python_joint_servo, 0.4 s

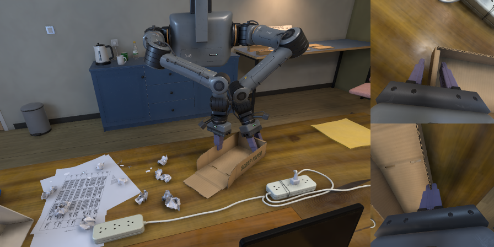R joints 87 -4 -111 72 -69 2 33, 480 53 61, 2 0 -100, -72 -69 -1, 2. L joints 93 23 -132 109 -69 -34 43, 455 236 30, 37 33 -87, 69 -73 1, 40. Torso joints 391. Base. Camera 1355 -56 624, -89 -3 -45, -2 100 -4
right.servo_j([1.518, -0.062, -1.933, 1.262, -1.212, 0.038, 0.579])
right.gripper.move(0.002)
left.servo_j([1.623, 0.398, -2.309, 1.903, -1.207, -0.587, 0.744])
left.gripper.move(0.040)
torso.move(0.391)
base.move(0.000, 0.000, 0.000)

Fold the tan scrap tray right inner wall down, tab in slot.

right.servo_j([1.524, -0.067, -1.927, 1.255, -1.228, 0.048, 0.583])
right.gripper.move(0.016)
left.servo_j([1.609, 0.393, -2.312, 1.885, -1.196, -0.595, 0.736])
left.gripper.move(0.003)
